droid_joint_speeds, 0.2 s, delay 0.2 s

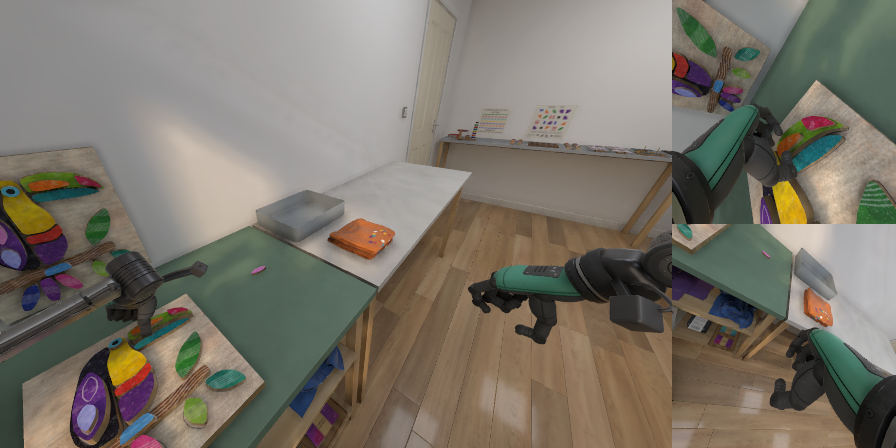R joints 59 92 -47 126 96 -55 -6, 435 -270 949, 0 0 -100, 77 64 0, 23, tips 17 21 107, 16 73 107, 6 43 74, -10 41 66, -21 39 59. L joints 40 68 -36 107 31 -96 68, 483 455 840, -21 18 -96, -67 -75 1, 16, tips 17 -26 106, 17 -69 107, 7 -44 68, -10 -42 60, -22 -41 54. Torso joints 212. Base. Camera 168 4 1288, 87 4 -48, 4 -100 -1

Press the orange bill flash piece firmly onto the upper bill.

[0.00, -0.01, 0.00, -0.01, -0.01, -0.01, 0.00, 0.76, 0.000, 0.000, 0.000, 0.000, 0.000, 0.000, 0.000, 0.000, 0.000, 0.000, 0.000, 0.000, 0.000, 0.000, 0.000, -0.06, 0.01, -0.01, 0.02, -0.02, 0.03, 0.05, 0.85, 0.000, 0.000, 0.000, 0.000, 0.000, 0.000, 0.000, 0.000, 0.007, 0.000, 0.000, 0.007, -0.001, 0.000, 0.005, 0.000, 0.000, 0.000, 0.00]
